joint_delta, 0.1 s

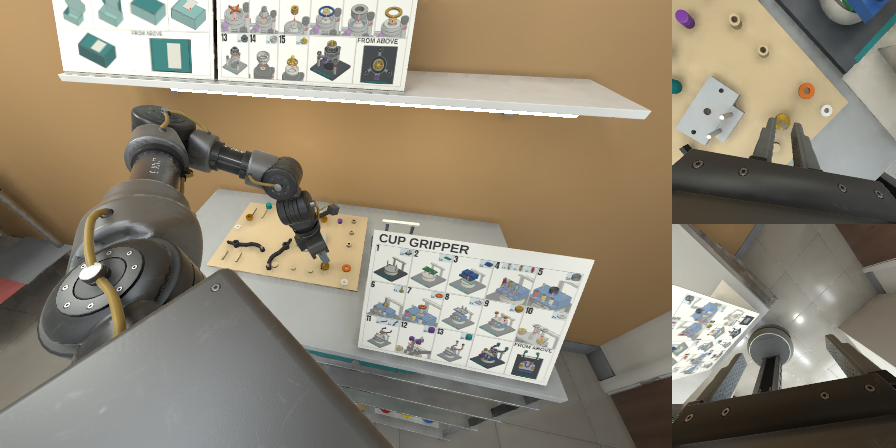R joints 133 31 -119 94 -83 36 146, 528 -288 376, 0 0 -100, 0 -100 0, 110. L joints 96 72 -121 124 -52 -17 -70, 420 402 65, 25 -14 -96, -43 -90 2, 22. Torso joints 824. Base. Head 44 44. Camera 110 57 644, 52 49 -70, 69 -73 0

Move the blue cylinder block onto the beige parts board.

R498499498496500500497500 L531455520487441526610500 B500500500
